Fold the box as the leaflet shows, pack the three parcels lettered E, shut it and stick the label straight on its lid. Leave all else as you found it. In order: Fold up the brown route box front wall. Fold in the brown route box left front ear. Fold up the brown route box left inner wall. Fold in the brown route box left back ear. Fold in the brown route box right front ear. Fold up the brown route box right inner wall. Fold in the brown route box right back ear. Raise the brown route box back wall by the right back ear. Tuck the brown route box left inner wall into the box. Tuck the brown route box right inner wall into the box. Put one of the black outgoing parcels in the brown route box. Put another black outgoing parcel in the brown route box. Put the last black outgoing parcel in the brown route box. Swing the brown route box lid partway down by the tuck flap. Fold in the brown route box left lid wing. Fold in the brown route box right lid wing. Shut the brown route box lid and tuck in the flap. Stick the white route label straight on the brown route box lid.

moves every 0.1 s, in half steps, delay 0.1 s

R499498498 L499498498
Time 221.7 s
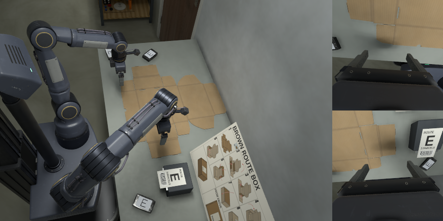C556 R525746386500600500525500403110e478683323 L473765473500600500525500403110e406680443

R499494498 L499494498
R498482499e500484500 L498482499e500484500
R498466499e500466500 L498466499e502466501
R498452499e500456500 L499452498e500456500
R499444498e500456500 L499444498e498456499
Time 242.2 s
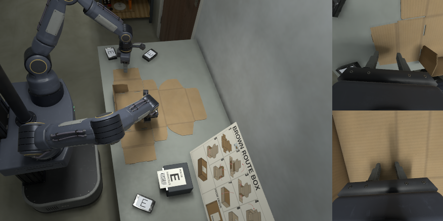C556 R508791426494597525597500523040e478690355 L478781501501600492507492401051e419671501

L503518511500488500500
hold
hold
hold
hold
L499510498
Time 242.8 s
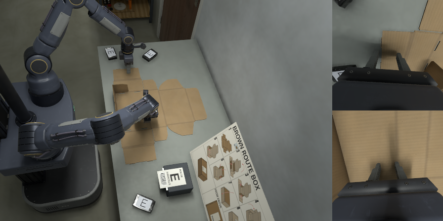C556 R508791426494597525597500523040e478690355 L480788506502600491522491403051e423675503

L501518496
L502518494
L502512492
L502506486
L504502478
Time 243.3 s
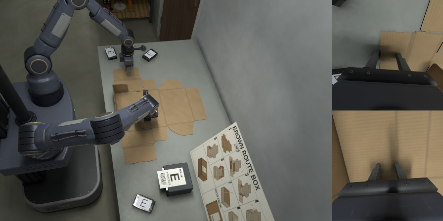C556 R508791426494597525597500523040e478690355 L480791505502600492522492403051e425676503

L503494480
L502484486
L502466484
L504452478
L506446471
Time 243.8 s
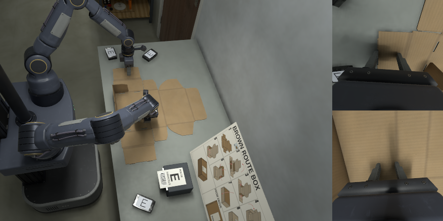C556 R508791426494597525597500523040e478690355 L480788503501600493522493403053e424674501

L508450463
L510454455
L511462451496500499477
L510484457
L508502465496502499460
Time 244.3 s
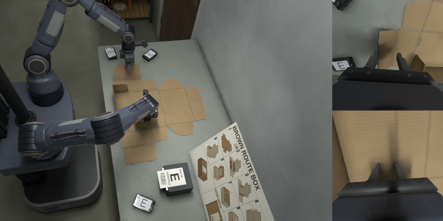C556 R508791426494597525597500523040e478690355 L482775496501600493523493403052e420668496

L505510474496502499460
L504516478494502498461
hold
hold
hold
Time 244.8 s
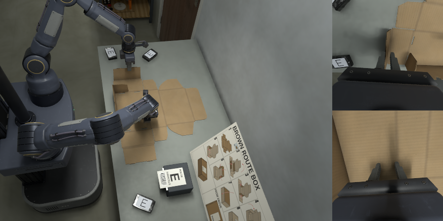C556 R508791426494597525597500523040e479691356 L483772493502600494523494403012e419667495

hold
hold
hold
L497504503499500502540
L496482515499500502540
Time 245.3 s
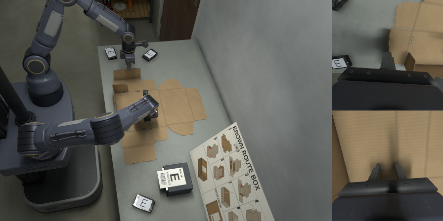C556 R508791426494596525597500523040e479691355 L483772492502600492522492403000e419667495

L489482539500502500540
L485494556499502498540
L488504544501500498540
L495502519500500500534
L500498500500500500500
